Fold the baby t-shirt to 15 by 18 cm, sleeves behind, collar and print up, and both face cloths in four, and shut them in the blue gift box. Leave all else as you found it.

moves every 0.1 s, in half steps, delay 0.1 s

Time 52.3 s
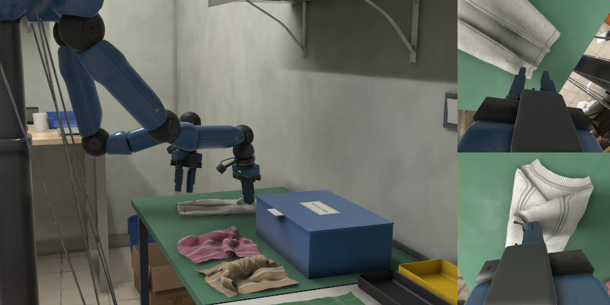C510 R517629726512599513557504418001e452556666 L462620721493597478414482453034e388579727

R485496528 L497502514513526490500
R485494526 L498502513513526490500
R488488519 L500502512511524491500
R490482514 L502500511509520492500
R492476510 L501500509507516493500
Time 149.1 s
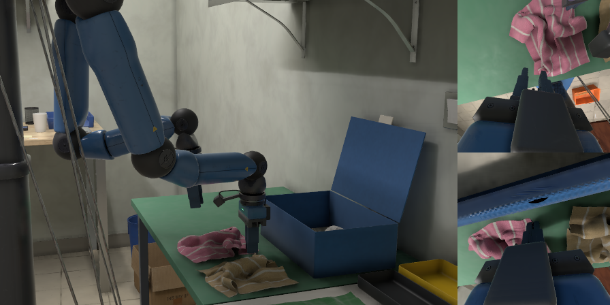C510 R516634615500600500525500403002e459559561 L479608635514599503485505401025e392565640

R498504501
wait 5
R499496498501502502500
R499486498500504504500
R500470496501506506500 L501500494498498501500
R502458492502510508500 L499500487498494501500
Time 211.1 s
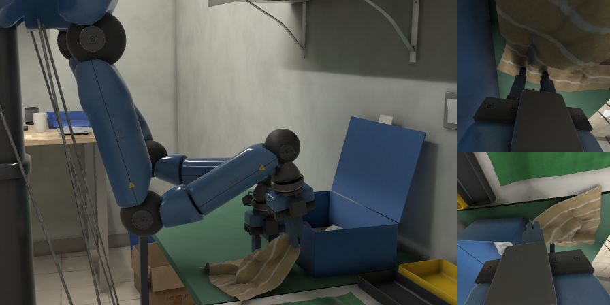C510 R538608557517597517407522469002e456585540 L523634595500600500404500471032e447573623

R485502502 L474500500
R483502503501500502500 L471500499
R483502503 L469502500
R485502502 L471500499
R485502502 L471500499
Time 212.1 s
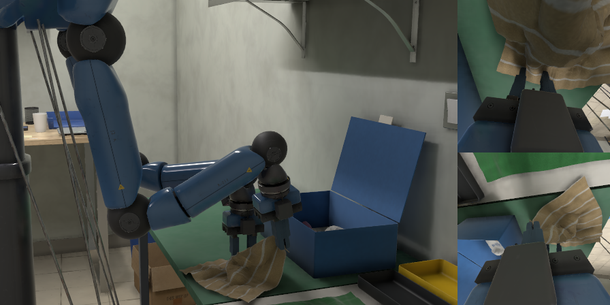C510 R530610558516597518407521469002e449587539 L509634594500600500404500471032e435580625

R500500500
hold
hold
hold
L498492501
L500484500
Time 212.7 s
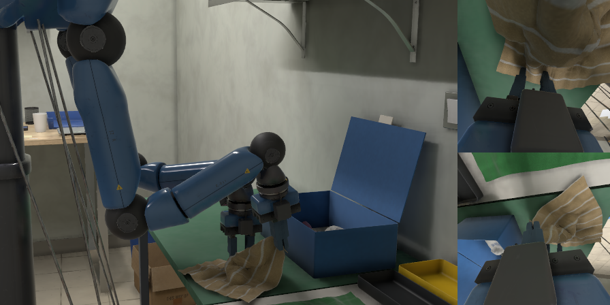C510 R530610558516597519407521469002e449587539 L508634594500600500404500471032e435580625

L506482501500504500500
L511482503500510500500
L519486505500514500500
L526492505500516500500
L529494505500518500500
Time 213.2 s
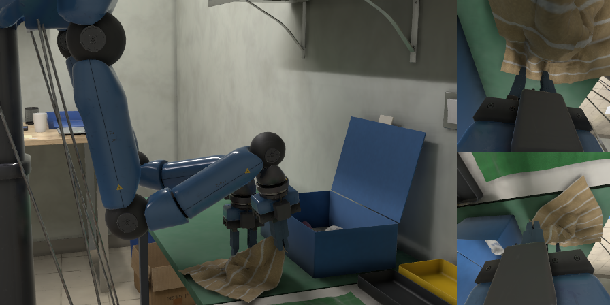C510 R530610558516597519407521469002e449587539 L511630595500600500402500479032e438578625

L530498507500518500500
L530502507500516500500
L526508505500516500500
L520512502499516498500
L511516503500514500500
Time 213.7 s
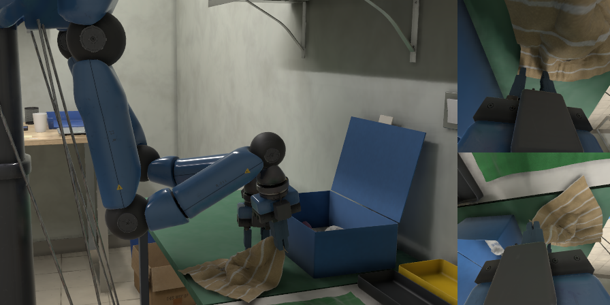C510 R530610558516597519407521469002e449587539 L519630597500600500400500495032e444575624

L506516501
L501516502500502500497
L498510501
L496504500499500498494
hold
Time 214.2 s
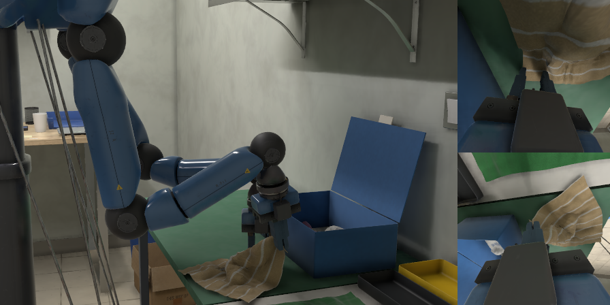C510 R530610558516597519407521469002e449587539 L520634597500600500400500500032e445575624

L496502500500500500496
L496502500
L494502499501498502497
L493502500
L494502501500500500497
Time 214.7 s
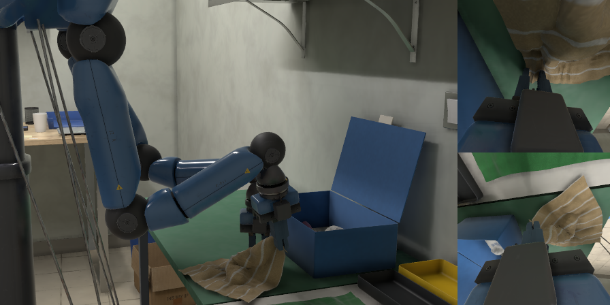C510 R530610558516597519407521469002e449587539 L519634597500600500400500500020e444575624

L496502500
L496502500500500500496
L493502500
L494504499500500500497
L494502499
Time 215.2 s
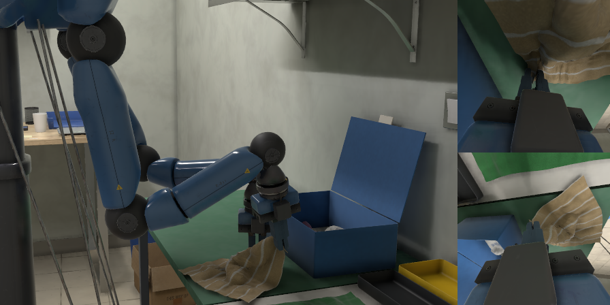C510 R530610558516597519407521469002e449587539 L518634597500600500400500500010e443576624

L496502500500500500497
L496502500
L496502500500500500497
L493502500
L494502499500500500504
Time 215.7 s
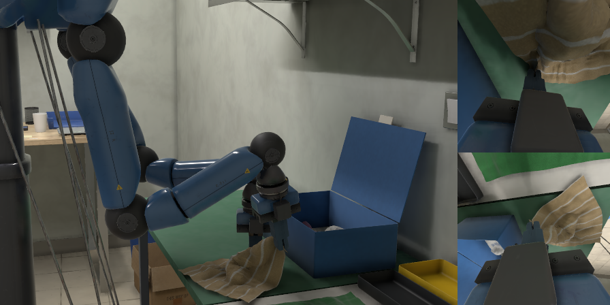C510 R530610558516597519407521469002e449587539 L517634597500600500400500500002e442577625

hold
L497502499501500502495
hold
hold
hold
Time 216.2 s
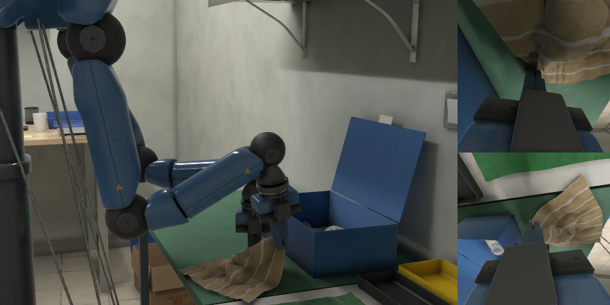C510 R530610558516597519407521469002e449587539 L517634597500600500400500500003e442577624

hold
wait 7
R500498500 L499498503499498498500
R501496502 L499490506
R501492502500500496500 L498474508501494494500
R501488502500502493500 L498462513502492492500
